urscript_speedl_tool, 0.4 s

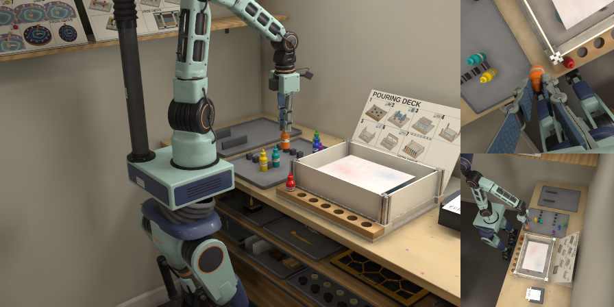R 162 555 1635, 1 100 1, 38 1 -92, 18. Base. Camera 1647, -1 37 93, 100 4 0

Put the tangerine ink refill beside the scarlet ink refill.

speedl(in_tool([-0.025, 0.224, 0.034, 0.00, 0.00, -0.01]), a=5)
rq_move(237)
set_base([0.000, 0.000, 0.000])
